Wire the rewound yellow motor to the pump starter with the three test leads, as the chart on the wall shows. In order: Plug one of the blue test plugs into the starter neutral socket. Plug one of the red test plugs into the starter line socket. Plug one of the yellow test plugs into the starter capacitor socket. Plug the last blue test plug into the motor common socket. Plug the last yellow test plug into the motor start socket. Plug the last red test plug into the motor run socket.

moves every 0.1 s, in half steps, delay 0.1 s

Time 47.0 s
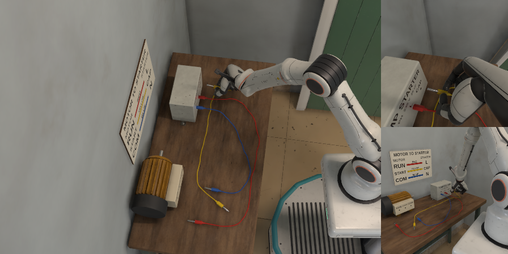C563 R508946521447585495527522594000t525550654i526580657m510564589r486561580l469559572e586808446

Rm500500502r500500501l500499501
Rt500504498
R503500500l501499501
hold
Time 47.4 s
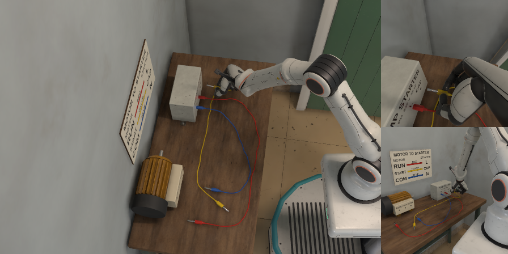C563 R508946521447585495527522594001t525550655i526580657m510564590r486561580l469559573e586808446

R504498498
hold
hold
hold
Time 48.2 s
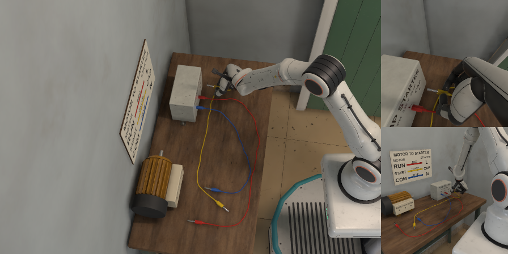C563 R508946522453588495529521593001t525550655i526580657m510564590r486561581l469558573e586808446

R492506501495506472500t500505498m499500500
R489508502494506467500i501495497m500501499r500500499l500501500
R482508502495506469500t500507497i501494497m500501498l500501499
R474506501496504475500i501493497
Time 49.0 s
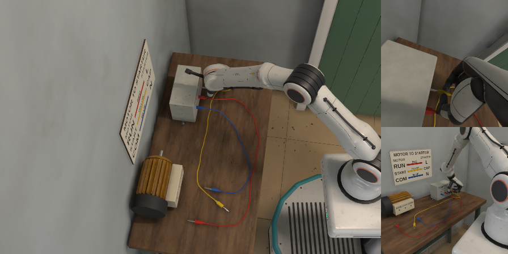C563 R503950523480598492541515590000t525550654i526579656m509564589r486561580l469559572e574820447

R492496501t500505498i501495498r499500499
R493498500t500504499i501496499r499500500
Rm500500501l501500501
Ri501496498r500499501l501499501
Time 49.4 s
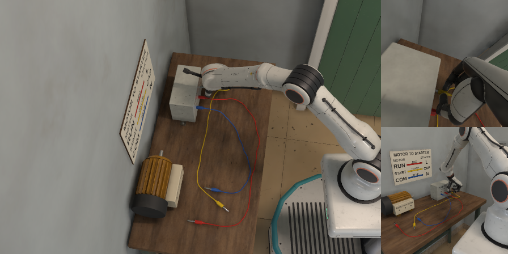C563 R501950523480598492540515590001t525550655i526580657m509564589r485561580l469559572e573821447

Rm500499502
hold
R500498500502498501500
R500498500500486503500
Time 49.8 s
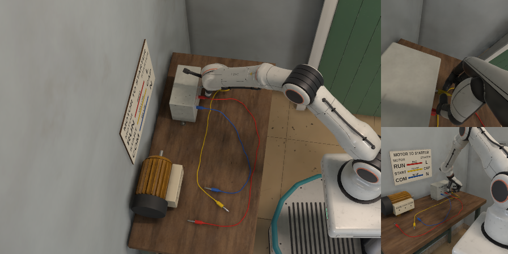C563 R501950523480598492540515590000t525550655i526580657m509563591r486560581l469558573e573821447

R497498500500474503500
R500496500500480503500l501500501
Rt500505498i501495497m500501499l501500500
Rt500504498r500501499
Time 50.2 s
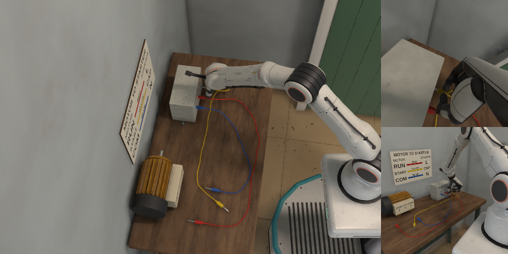C563 R500950524480597490528516595000t525551655i526580657m509563591r486560581l469558573e574820447

hold
Rm500499501r500500501
R498498499t500508497i501492496l500500501
R496498499t500509496i501491495m500499500r499500500
R493496500i501490495m500501499r500501499l500501499
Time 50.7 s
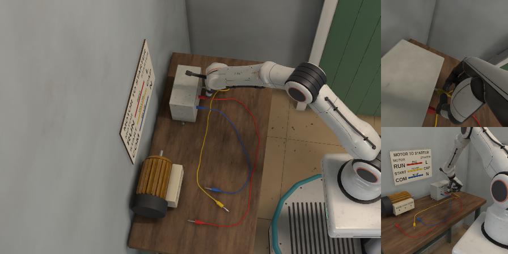C563 R500950524480597490528516595000t525551654i526579657m509563591r486560581l469558573e574820447

R490496500t501511495i502488494m500501498r500501498
R490496500t502513494i503487493
R491498499t502515493i503485492
R491498499t502517492i503483491
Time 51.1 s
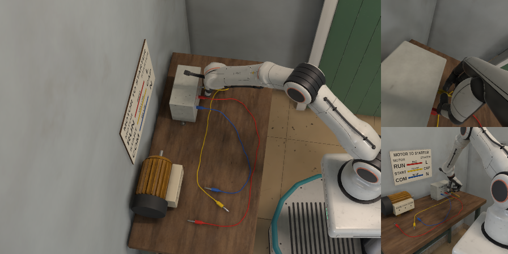C563 R499950524480597490528516595000t524552654i526579656m509564590r486561580l469559572e574821448

R490496500t502518491i503481489
R488496499t503519490
R487498498i504481488
R486496500500500503500
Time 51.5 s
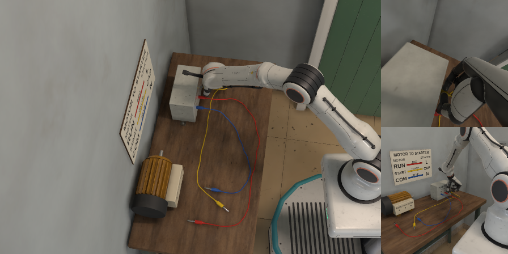C563 R497950524480597490528516595000t524552654i528579657m509564589r486561580l469559572e573822448

R484496498
R483496500
R483496500502500501500
R484496498
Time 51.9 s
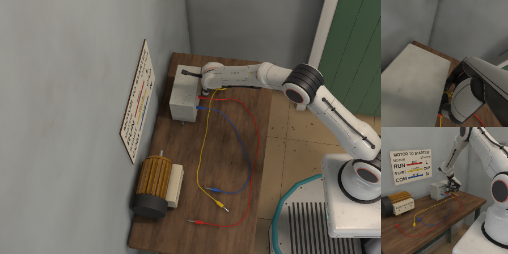C563 R496950525479597490528516595000t523553654i526579656m509564589r486561580l469559572e572822448

R484496498
R484496498
R484496498500500503500
R481496499
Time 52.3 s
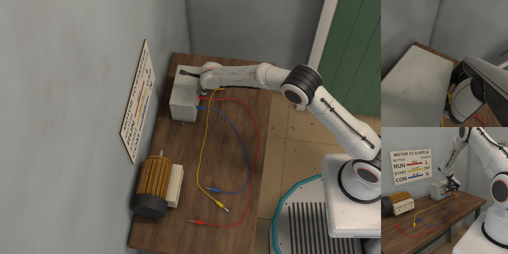C563 R494950525479597490528515595000t523553654i526579657m509564589r486561580l469559572e572823448

R480496501
hold
hold
R495496497
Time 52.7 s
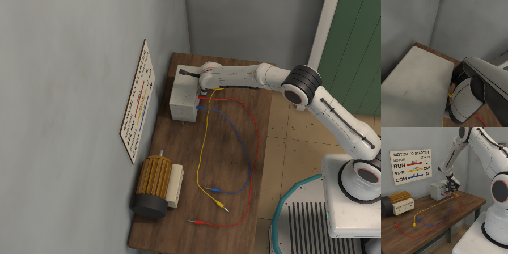C563 R494950525478597490528516595000t521553654i526579657m509564589r486561580l469559572e572824448

R505496496
R506496495
hold
hold
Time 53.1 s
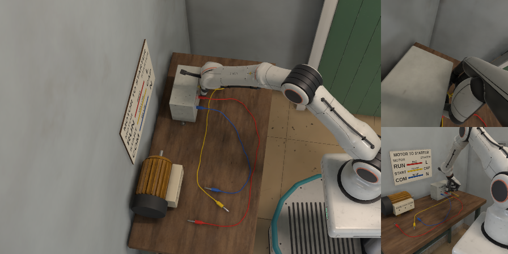C563 R494950525478597491527516595000t522553654i526579657m509564589r486561580l469559572e572823448

R498494496t502510496i502490495
R495492497t499500500i500499500
Rt500499500i500501500
Rt501498500i500501500
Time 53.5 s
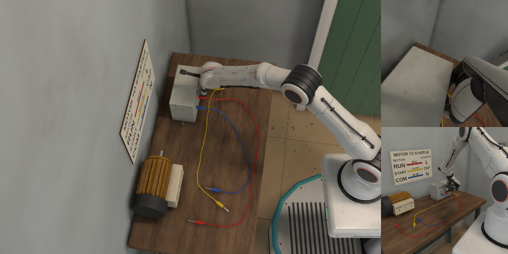C563 R494949525478597490528516595000t522552654i526580658m509564589r486561580l469559572e572823448

R500496497t501497500i500501499
Rt500497500i500502499
R502496497t501492500i499509499m500499506r500497504l501498503
Rt501494500i499510499m500499508r500496505l501497505
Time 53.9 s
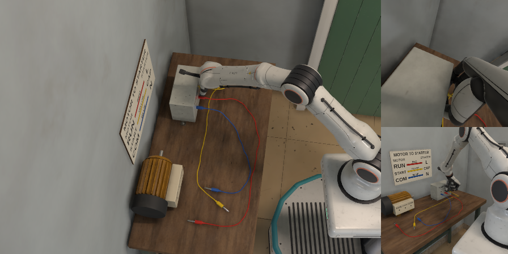C563 R493949525478597490528516595003t522549654i526583657m509564589r486561580l469559572e572823448

Ri499507500m500499508r500497510l501497508
Rt501499500i500501500m499500508l500500505
R503494500t501498500i500500501m499499508r500500506l501500503
R504478501r500500503l501500502
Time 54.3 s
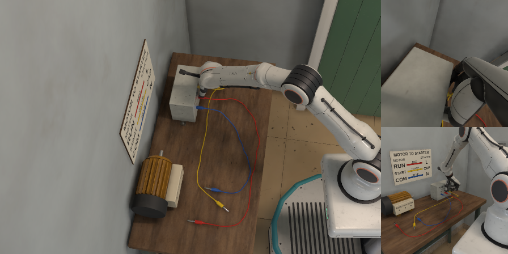C563 R493949525478597491528516595012t524544654i525591656m509562600r486557590l469557580e572823448

R508456496m500500503r500500503l501500502
R511428474503500507500i500500499m500500502l500500502
R515416444506500512500r500500502l500500502
R518432412507500515500
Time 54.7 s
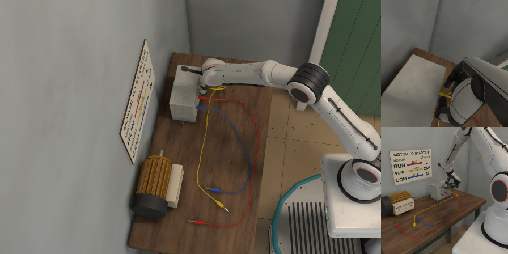C563 R495937521474596492527515595013t524542654i525592657m509562605r486557593l469556582e576816445

R518458388505500513500l501499502
R518480375505500513500
R519492373505500513500
R521498370504500515500
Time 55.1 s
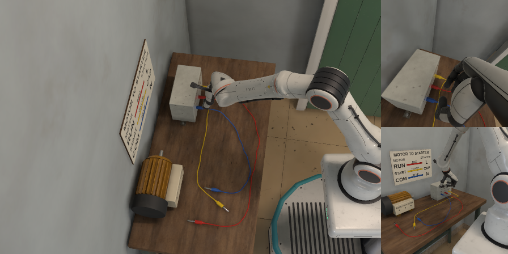C563 R498929497463593498526513596013t524542654i525592656m509561605r486557594l470555584e585800430

R519502373504500515500
R518504371505498513500
R516502374505498513500
R517502372504500515500
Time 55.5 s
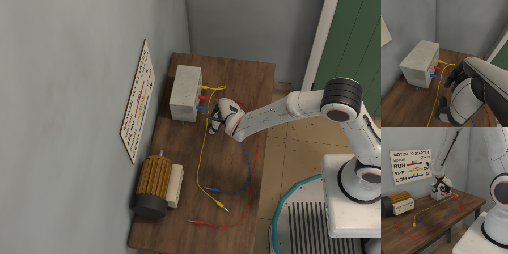C563 R501929470453588502524510596013t524542654i525592656m509561605r486557594l470555585e592793417

R517504372504500515500
R517504372504498515500
R518506375504498515500
R516510374504498515500
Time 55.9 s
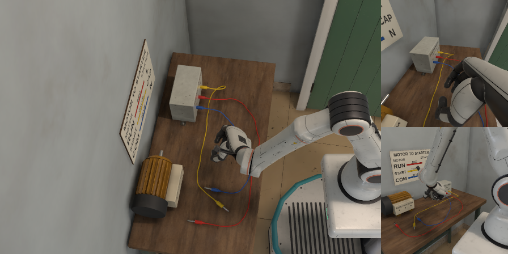C563 R504929442443582507524508597013t524542654i525592656m509561605r486557594l470555585e594791405

R515516376504498515500
R515532383504498515500
R514554387505498513500
R510578409505498513500
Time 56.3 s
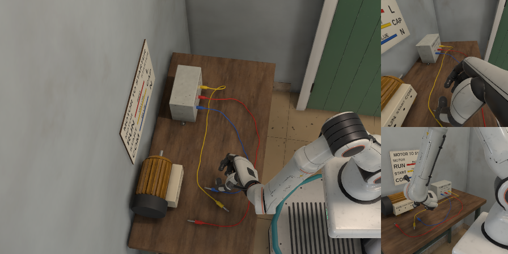C563 R507934415434575511523506597013t524542654i525592656m509561605r486557594l470555585e591794392

R509594433502498514500
R507568463500498510500
R503524490
hold
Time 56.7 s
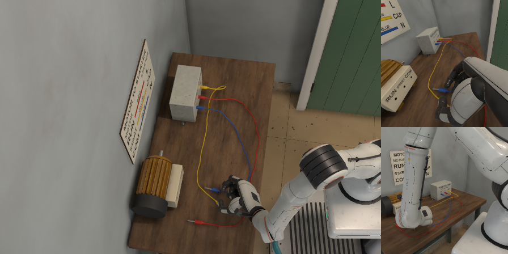C563 R508948403428568514523505597013t524542654i525592656m509561605r486557594l470555585e578808375

hold
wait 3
R500500503
hold
R500498503
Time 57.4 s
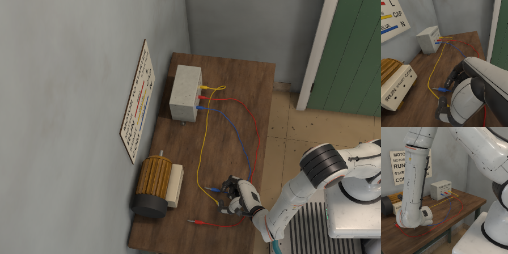C563 R508949403429569512522505597013t524542654i525592656m509561605r486557594l470555585e577808376

hold
hold
R495508521494500484500
R487516540487498466500
R482516543485496462500
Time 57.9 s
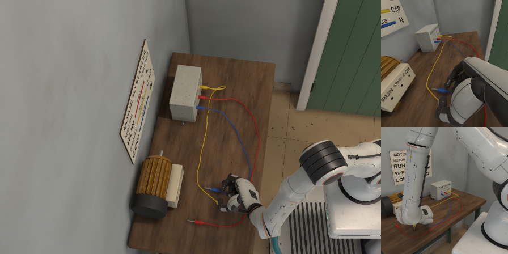C563 R507950406435575510523506597013t524542654i525592656m509561605r486557594l470555585e577807378

R485518538485498465500
R487526532486498471500
R490534525489498477500
R496534517495498487500
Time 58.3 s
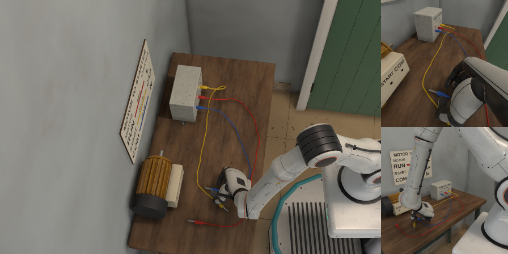C563 R504957413455589500523512597013t524542654i525592656m509561605r486557594l470555585e576805389

R501528506
R503516502
hold
R503502500i499500501
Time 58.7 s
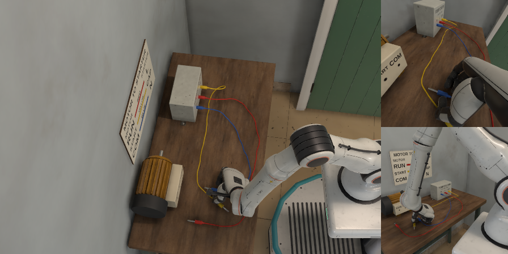C563 R504962415458591499522512597013t524542654i525591655m509561605r486557594l470555585e572808391

Ri499500502
Rt500502500i499499501
R503502500t500505501i500496501
hold
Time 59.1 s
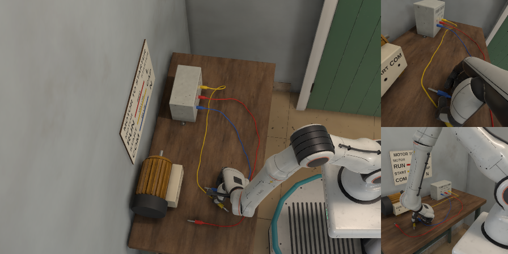C563 R504961415458591499522511597012t524543654i525591656m509561605r486557594l470555585e572808391

R503502500i500496500
R503500500t500502500i500496501
Rt500502500i500496501
Rt500503499i501495500
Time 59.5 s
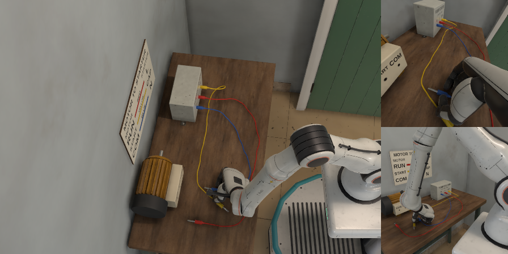C563 R504961415458591499522512597005t524547655i525587657m509561605r486557594l470555585e572808391

Rt500503500i501495500
Rt500503500i501495500
Rt500499500i500495500
Rt500498500i500495500
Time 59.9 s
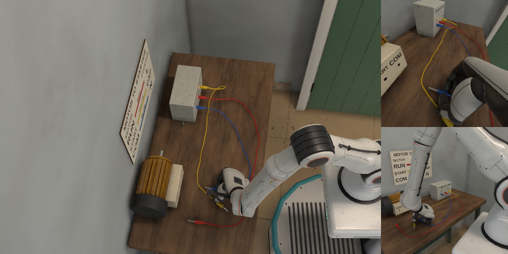C563 R504962414458591499522512597000t524550655i526581657m509561605r486557594l470555585e572808391

Rt500500499i500499499
R502500501t500504498i500498498m500500498r500500498l500500499
Rt500505498m500500496r500500496l500500497
R500500500t500506498i500497498m500500495r500500496l501500496
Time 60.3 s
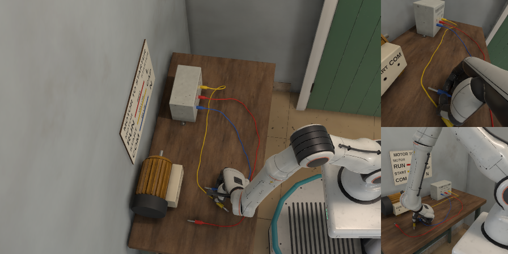C563 R504962414458591499522512597000t524550654i526579656m509561605r486557593l470555584e572808391

R502502501m500500495r500500496l501501496
R502502501i501497499m500500495r500500496l501501496
Rt501504499m500500496r500500496
Rm500500496r500501496l500501497
